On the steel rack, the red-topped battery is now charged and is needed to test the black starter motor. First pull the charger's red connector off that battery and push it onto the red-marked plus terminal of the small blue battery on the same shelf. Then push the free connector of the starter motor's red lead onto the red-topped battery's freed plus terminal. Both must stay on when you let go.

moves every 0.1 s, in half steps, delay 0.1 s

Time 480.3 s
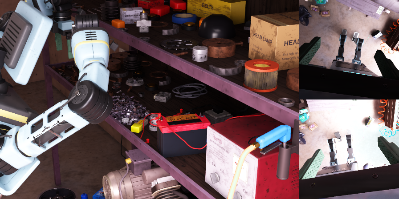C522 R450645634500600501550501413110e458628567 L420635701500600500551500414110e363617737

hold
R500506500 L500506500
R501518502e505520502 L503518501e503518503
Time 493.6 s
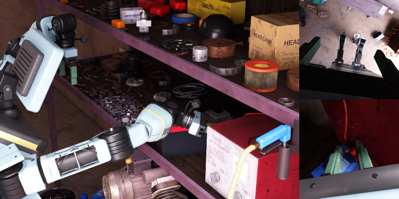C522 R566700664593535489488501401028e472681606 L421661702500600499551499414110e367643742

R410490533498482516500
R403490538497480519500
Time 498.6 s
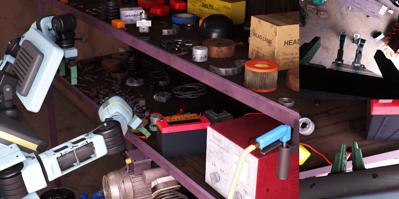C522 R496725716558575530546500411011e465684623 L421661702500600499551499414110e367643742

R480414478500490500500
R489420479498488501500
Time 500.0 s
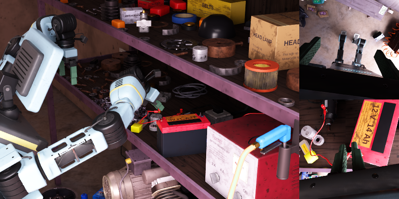C522 R510694709550575542565499424011e467672613 L421661702500600499551499414110e367643742

hold
hold
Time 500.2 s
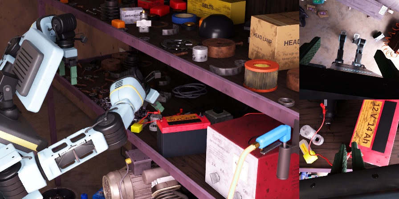C522 R510695709550575542565499424011e467672613 L421661702500600499551499414110e367643742

hold
R501504502
R501508502
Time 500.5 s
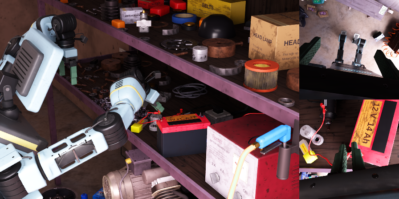C522 R510695709550575542565499424011e467672613 L421661702500600499551499414110e367643742

R500510500
R500510500
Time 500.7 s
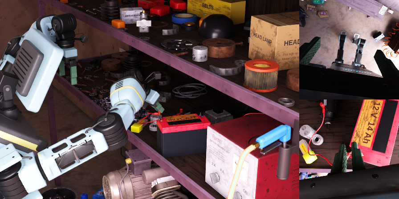C522 R510697709550576542565500424011e467673613 L421661702500600499551499414110e367643742

R500510500
R500510500
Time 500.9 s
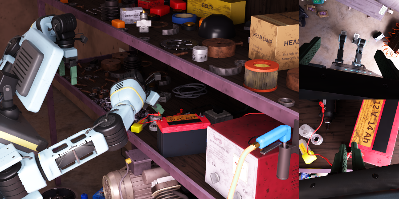C522 R510698709550576542565500424011e467673613 L421661702500600499551499414110e367643742

R500508500
R500508500
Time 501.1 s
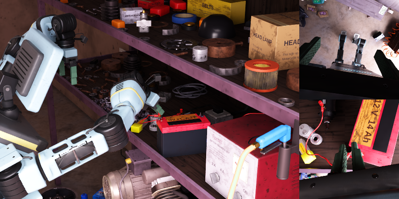C522 R510699709550575542565499424011e468674612 L421661702500600499551499414110e367643742

R500512500
R500514500
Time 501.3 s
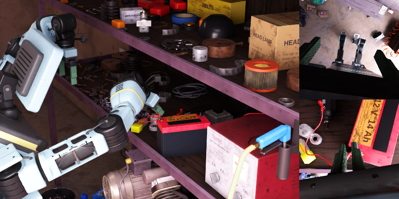C522 R510699709551575542565499424011e468674612 L421661702500600499551499414110e367643742

R500518500
R501522502
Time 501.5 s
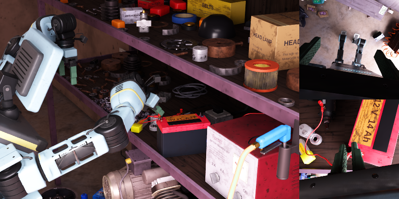C522 R510700709551575543565500424011e468674612 L421661702500600499551499414110e367643742

hold
hold
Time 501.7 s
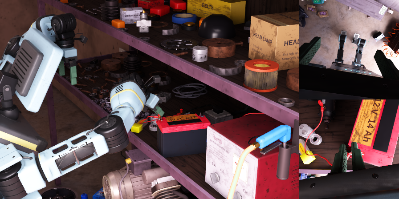C522 R510701709551575543565500424011e468675612 L421661702500600499551499414110e367643742

R500512500499498503500
hold
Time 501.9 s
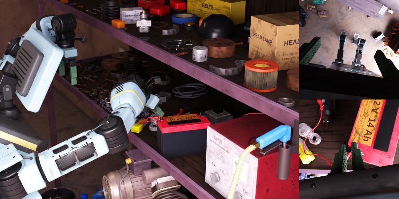C522 R510701709551575543565500424011e468675612 L421661702500600499551499414110e367643742

hold
R501504502
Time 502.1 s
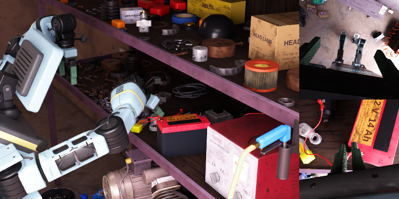C522 R510701709550575543565500424011e469675611 L421661702500600499551499414110e367643742

R501500502
R501498502
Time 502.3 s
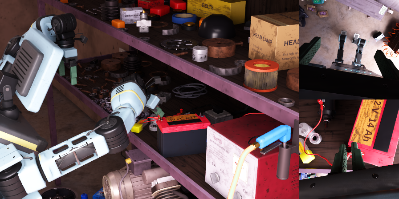C522 R510701709550576543565500424011e468675612 L421661702500600499551499414110e367643742

hold
hold
R500498500500500500517
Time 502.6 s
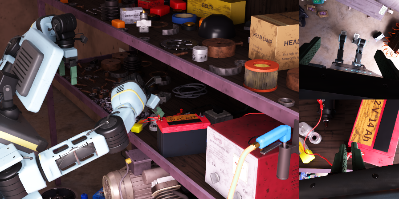C522 R510701709550576542565500424011e468675612 L421661702500600499551499414110e367643742

hold
hold
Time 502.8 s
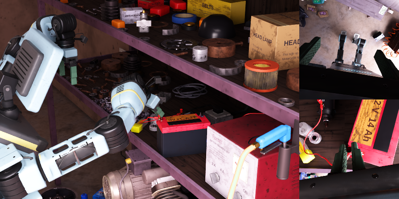C522 R510701709549576542565500424023e468675612 L421661702500600499551499414110e367643742

hold
R500496500
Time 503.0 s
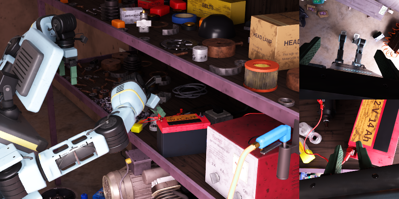C522 R510700709550576542565500424028e468675612 L421661702500600499551499414110e367643742

R497490499
R490480491
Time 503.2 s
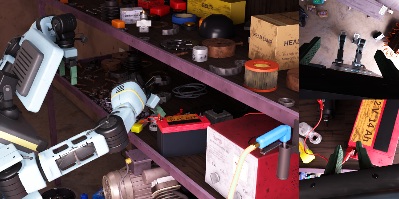C522 R510700709550576542565500424028e468675612 L421661702500600499551499414110e367643742

R480470482e499476477
R466470471500500500540
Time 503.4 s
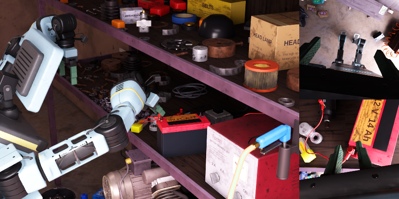C522 R509698709550576542565500424028e468674611 L421661702500600499551499414110e367643742

R450480458500502500540
R440492449500502500540
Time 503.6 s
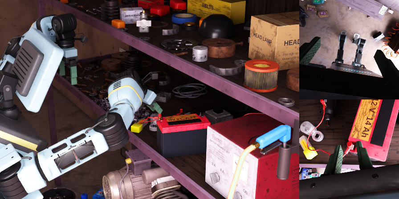C522 R505695706550576543565500424029e468670608 L421661702500600499551499414110e367643742

R433498443500500500540
R433502443500500500532
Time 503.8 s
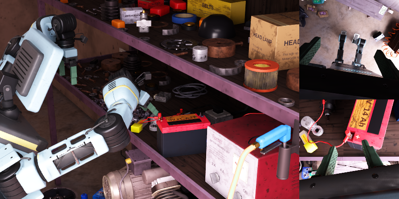C522 R499694700550575542565500424058e470669601 L421661702500600499551499414110e367643742

R441504451
R454502463
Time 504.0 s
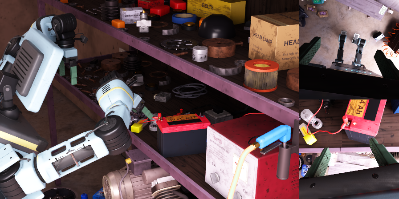C522 R490694692551575543565500424090e471667593 L421661702500600499551499414110e367643742

R470502475
R486502486
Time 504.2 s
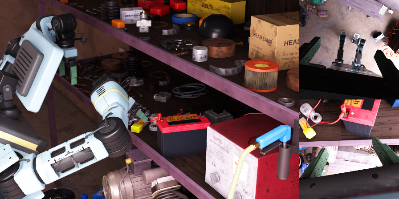C522 R486694689551575543565500424090e471667591 L421661702500600499551499414110e367643742

hold
hold
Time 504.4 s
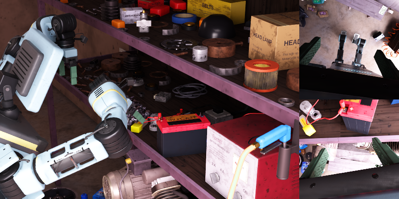C522 R484694687551575543565500424090e471667590 L421661702500600499551499414110e367643742

hold
hold
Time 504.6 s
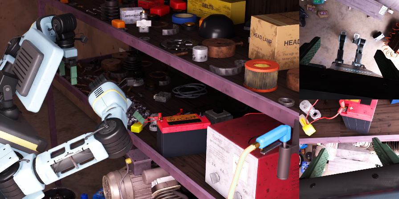C522 R484694687550575542565500424090e471667590 L421661702500600499551499414110e367643742

hold
hold
